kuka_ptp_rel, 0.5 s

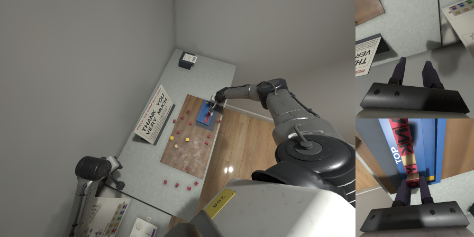R joints 34 54 -88 54 96 -27 58, 388 -544 60, 15 5 -99, 89 43 15, 23. L joints 22 34 -43 115 41 -105 51, 400 190 298, 0 0 -100, 0 100 0, 40. Torso joints 722. Base. Head -40 69. Camera 203 -36 965, 28 -23 -93, -64 -77 0

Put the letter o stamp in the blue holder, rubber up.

R: PTP_REL {A1 -1.34, A2 -1.81, A3 1.35, A4 -3.08, A5 1.84, A6 0.17, A7 -3.02}
R: GRIP(0.0)
L: PTP_REL {A1 -0.01, A2 0.05, A3 0.02, A4 0.02, A5 0.02, A6 0.00, A7 -0.02}
